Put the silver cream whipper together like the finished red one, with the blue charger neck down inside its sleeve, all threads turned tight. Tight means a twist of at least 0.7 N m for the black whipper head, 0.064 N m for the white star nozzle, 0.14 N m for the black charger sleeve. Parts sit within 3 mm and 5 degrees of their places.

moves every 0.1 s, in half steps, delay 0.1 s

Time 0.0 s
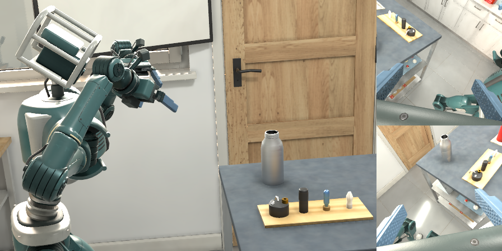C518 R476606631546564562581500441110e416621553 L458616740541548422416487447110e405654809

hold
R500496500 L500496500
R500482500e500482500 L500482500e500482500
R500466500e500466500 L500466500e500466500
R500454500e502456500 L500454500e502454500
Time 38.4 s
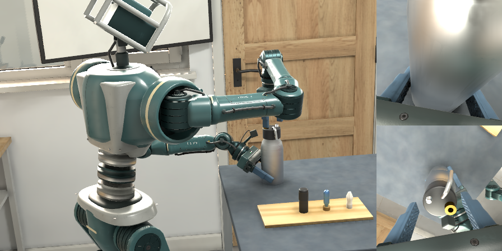C518 R564652718500600500435500424066e564612645 L566698720579549462456501410074e448673751

R565532421500422500500
R565538421498420500496
R563542421498420500500
R565542421500418500496
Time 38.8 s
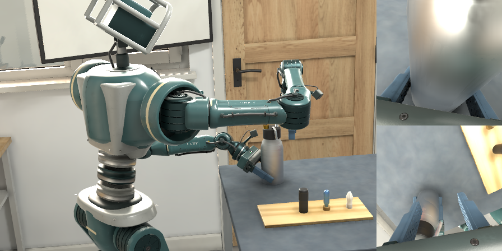C518 R578659701500600500487500401058e566614629 L566698720578549462456501410074e448674751

R565542419500418500500
R565542419500418500496
R565542421498418500500
R565540421498420500496
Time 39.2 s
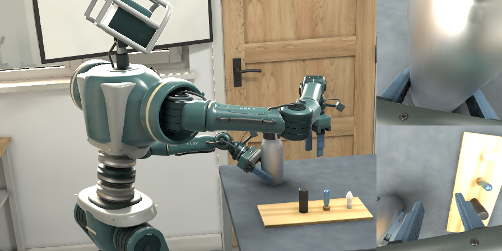C518 R592668683500600500546500411050e565616615 L566698720578549462456501410074e448674751

R565540421500420500500
R560538424500424498497
R554534433500430498500
R544528445500442500500
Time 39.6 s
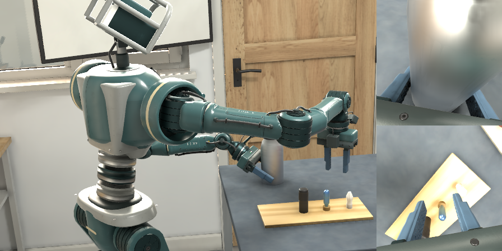C518 R604676669500600500584500445043e563618606 L566698720578549462456501410074e448674751

R535522459500456500500
R523514475500472498500
R509504488
hold
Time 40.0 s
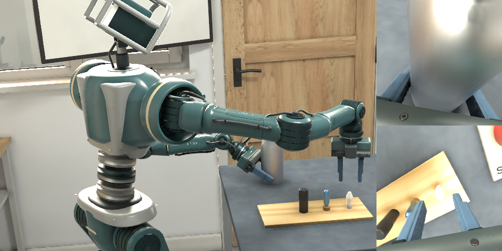C518 R612681659500600500597500477043e562619603 L566698720578549462456501410074e448674751

R500500500500500500500
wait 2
R497528497498500500500
R494556492
R496564493
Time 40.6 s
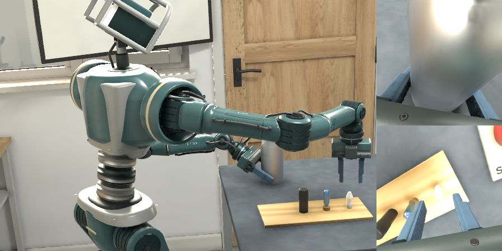C518 R612683659500600500597500478043e562620603 L566698720578549462456501410074e448674751

R499554496
R500542500e502508509
R500532500
R500516500500500500500
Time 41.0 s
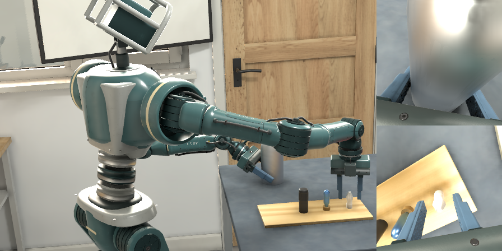C518 R611695658500600499597500478043e561623604 L566698720578549462456500410074e448674751

hold
R500500500
R500500500500500500469
hold
hold
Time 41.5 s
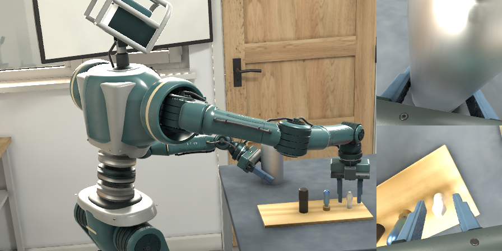C518 R611697658500600499597500478043e561624604 L566698720578549462456501410074e448673751

hold
hold
hold
hold
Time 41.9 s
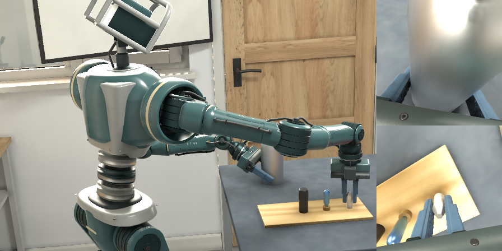C518 R611697658500600499597500478018e561624605 L566698720578549462456501410074e448673751

R500500500500500500493
R500500500500500500504
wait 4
R500466500500492500500
R497430503500478500500
R490408514500454500500
R480408530500432502500
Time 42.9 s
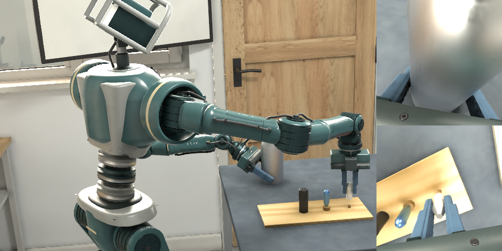C518 R611688658500600500599500489017e561621603 L566698720578549462456501410074e448673751

R470414546500422502500
R461424558500420502500
R454434569500418500500
R451442574500418500500
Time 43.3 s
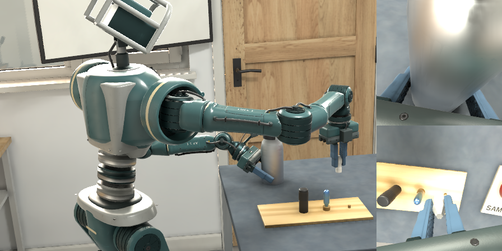C518 R604669669500600500589500546017e563616605 L566698720578549462456501410074e448673751

R448448576500420502500
R448454578500420502500
R447458582500420500500e511480556
R445460581500420500500e509478562
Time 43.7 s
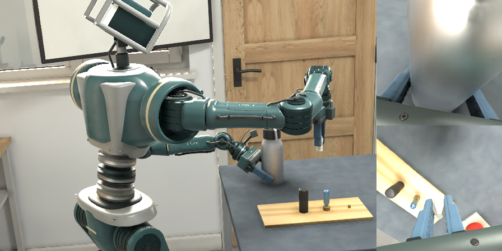C518 R594660683500600500552500585017e565613615 L566698720578549462456501410074e448673751

R445462581500420500500e506482567
R447464584500420500500e503484573
R446466586500420500500e498482574
R445470581500422500500
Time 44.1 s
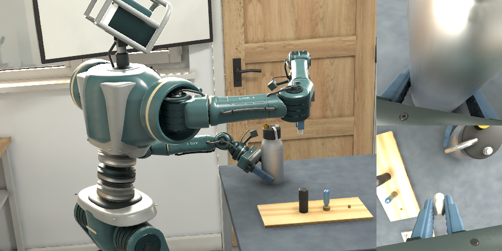C518 R580650704500600500486500599017e566608629 L566698720578549462456501410074e448673751

R449474574500428500500
R457476566500436500500
R466480554500450500500
R474484539500462500500
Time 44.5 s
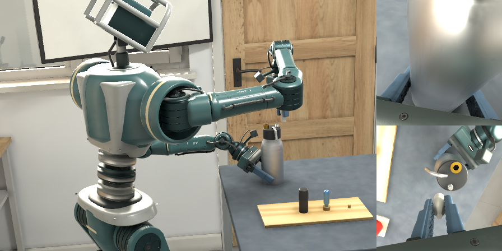C518 R571645718500600500443500582017e565605644 L566698720578549462456501410074e448673751

R487492521500480500500
R496498507500494500500
hold
hold
R499502498
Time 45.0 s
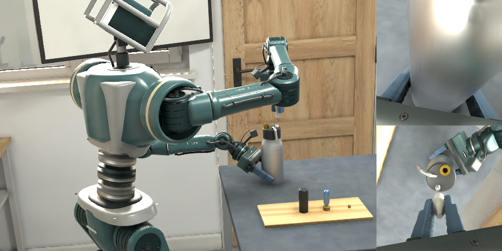C518 R567643723500600499429500571017e563603650 L566698720578549462456501410074e448673751

R499506498
R499510498
R497510495
R497508495
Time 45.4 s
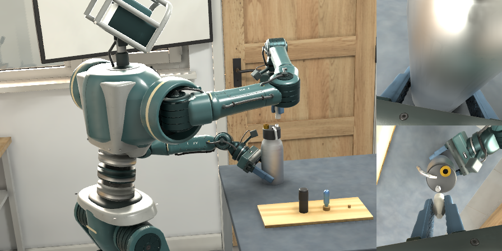C518 R567644723500600500429500571017e563604649 L566698720578549462456501410074e448673751

R499508498
R499508498
R497510495501500502500
R497510495
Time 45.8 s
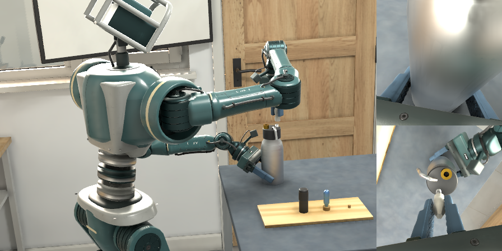C518 R566646722500600500429500571017e564605648 L566698720578549462456501410074e448673751

R499508498
R498508500
R498508500
R500508500
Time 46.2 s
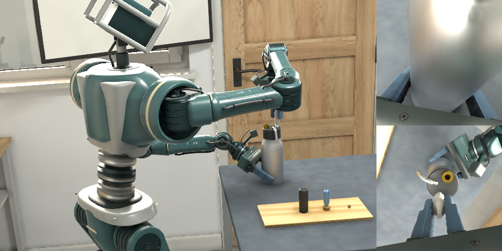C518 R566648721499600500429499571017e564606647 L566698720578549462456501410074e448673751

R500508500
R500508500
R500508500
R500508500
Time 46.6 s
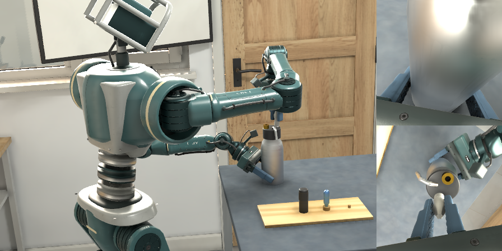C518 R566650721499600500429499571017e564607647 L566698720578549462456500410074e448673751

R500500500
hold
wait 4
R500502500500544500500
R500502500500588500500
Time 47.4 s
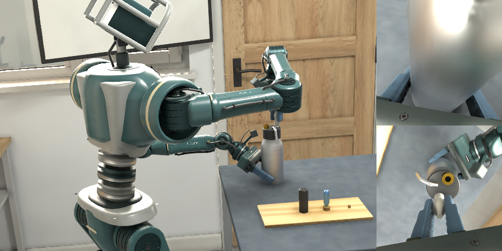C518 R566650721499600500429499571017e564607647 L566698720578549462456500410074e448673751

R500502500500604500500
R500502500500604500500
R500502500500606500500
R500502500500606500500
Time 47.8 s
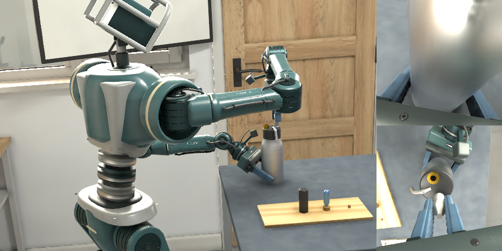C518 R566650721499600501493499600017e564607647 L566698720578549462456501410074e448673751

R500502500500606500500
R500502500500606500500
R500502500500606500500
R500502500500606500500
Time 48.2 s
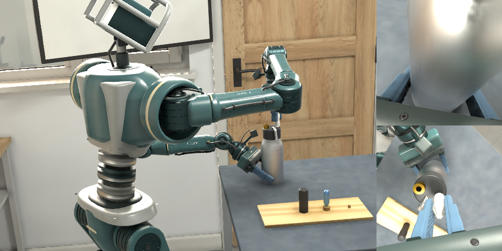C518 R566650722500600500566500575017e564608647 L566698720578549462456501410074e448673751

R500502500500606500500
R500502500500606500500
R500502500500606500500
R500502500500604500500
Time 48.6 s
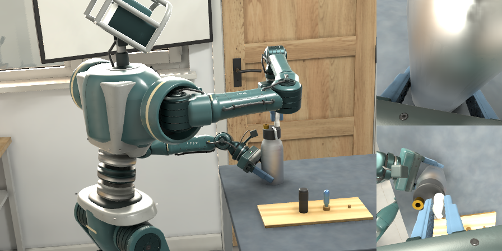C518 R566650722500600500600500505017e564608647 L566698720579549462456501410074e448673751

R500502500500606498500
R500502500500606498500
R500502500500606500500
R500502500500606500500
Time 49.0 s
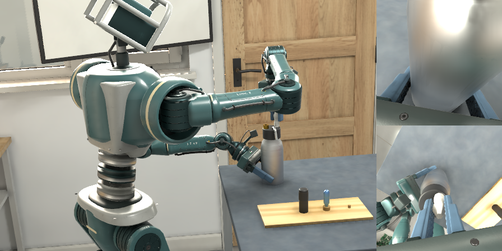C518 R566650722500600500573500432017e564608648 L566698720579549462456501410074e448673751

R500502500500606498500
R500502500500606498500
R500502500500604500500
R498502500502604500500
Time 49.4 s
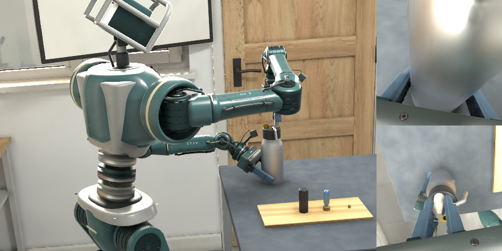C518 R566650721500600499503499400017e564609648 L566698720579549462456501410074e448673751

R498502500502606500500
R500502500500606500500
R500502502500606500500
R500502502502600500500
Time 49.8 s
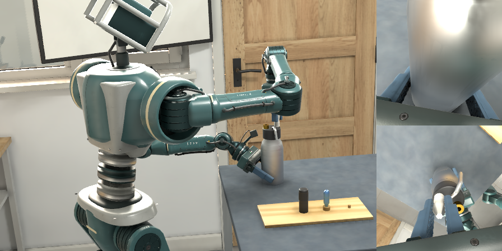C518 R566650721500600499431499428017e564609648 L566698720579549462456501410074e448673751

R500502502502562500500
hold
hold
R500502500500500498500
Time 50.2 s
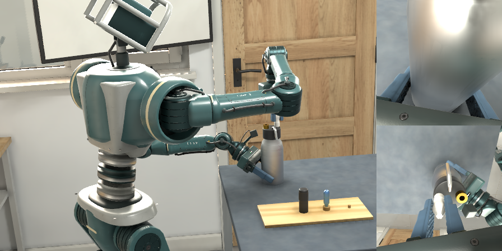C518 R566650721499600499405499467017e564610648 L566698720579549462456500410074e448673751

hold
hold
R500502502500498500510
hold
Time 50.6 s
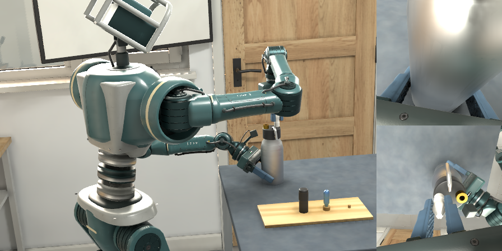C518 R566650721499600499405499468017e564610648 L566698720579549462456501410074e448673751

hold
hold
R502498500500492500500
R502498500502454500500
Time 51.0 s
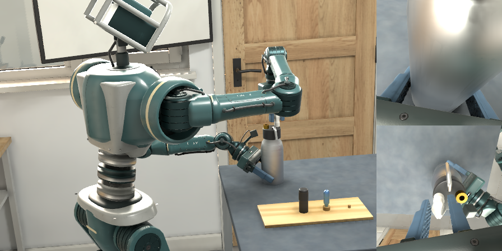C518 R566650721499600499406499467027e564610648 L566698720578549462456501410074e448673751

R500500500502414500500
R498500500500394498500
R498500500500390498500
R500500500500390500500
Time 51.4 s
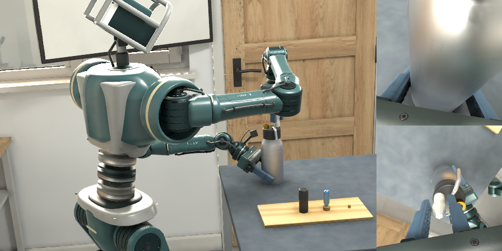C518 R566650721500600500436500423027e564610648 L566698720578549462456501410074e448673751

R500500500498390500500
R500500502498390500500
R500500500500390500500
R500500500500388500500
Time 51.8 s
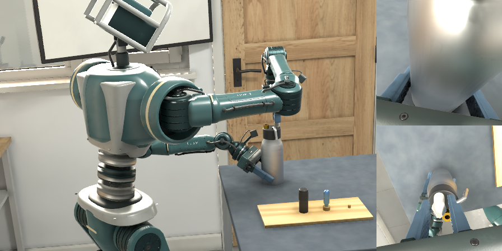C518 R566650722500600500513500401027e564609648 L566698720578549462456501410074e448673751

R500500500500388500500
R500500500500390500500
R500500500500390500500
R500498500500390500500
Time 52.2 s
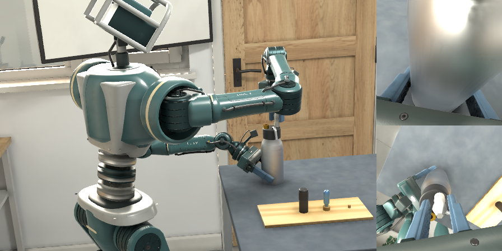C518 R566650722500600500576500435027e564609647 L566698720578549462456501410074e448673751

R500498500500390500500
R500500500500390500500
R500500500498390500500
R500500500498390500500
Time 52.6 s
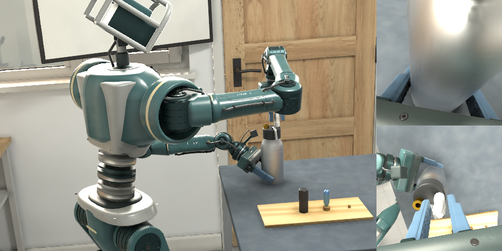C518 R566650721500600500599500512027e564608647 L566698720578549462456501410074e448673751

R500500500500388500500
R500500500500390500500
R500500500500390500500
R500500500500390500500
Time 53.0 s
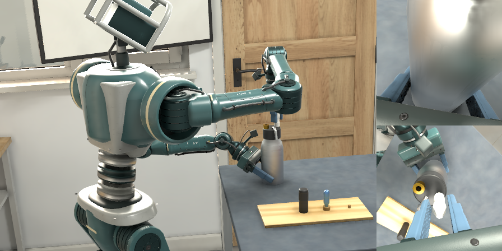C518 R566650721500600500550500587027e564608647 L566698720578549462456501410074e448673751

R500500500498396500485
R500500500498434500500
hold
hold
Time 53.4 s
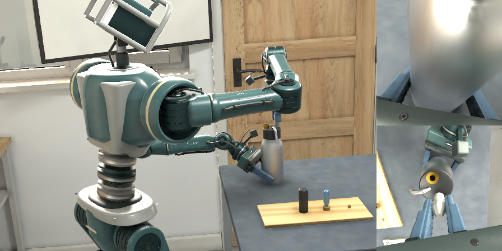C518 R566650722500600500485500599019e564608647 L566698720578549462456501410074e448673751

R500500500500508500500
R500500500500546500493
R500502500500588500504
R500502500502606500500
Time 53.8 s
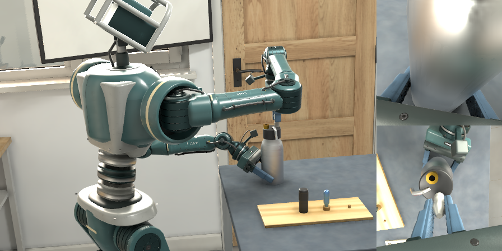C518 R566650722500600500496500600017e564608647 L566698720578549462456500410074e448673751

R500502500502610500500
R500502500502610500500
R500502500502610500500
R500502500500610500500
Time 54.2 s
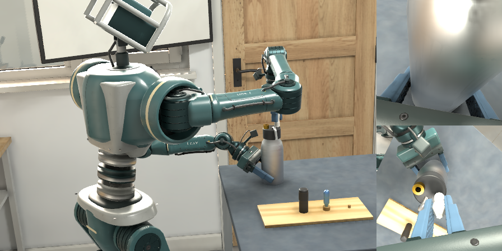C518 R566650721500600500562500578017e564608647 L566698720578549462456501410074e448673751

R500502500500612500500
R500502500500610500500
R500502500500610498500
R500502500500610498500
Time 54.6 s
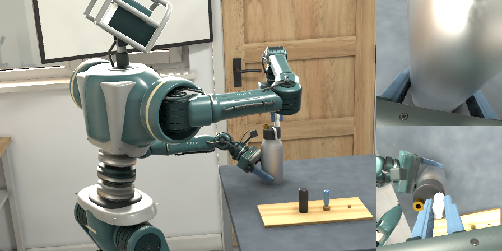C518 R566650722499600500600501497017e564609648 L566698720578549462456501410074e448673751

R500502500500610500500e502498499
R500502500500612500500
R500502500500612498500
R500502500500610498500
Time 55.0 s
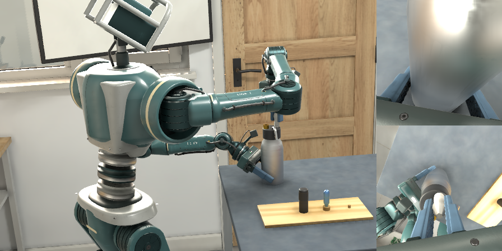C518 R566650722499600500573500431017e564609648 L566698720579549462456501410074e448673751

R500502500500610500500
R500502500500610500500
R500502500500610500500
R500502500500610500500
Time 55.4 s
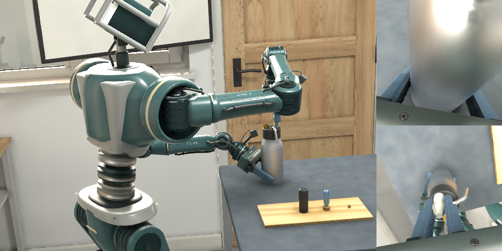C518 R566650721500600500488500401017e564609648 L566698720578549462456501410074e448673751

R500502500500610500500
R500502500502610500500
R500502500502604499500
R500502502500566498500
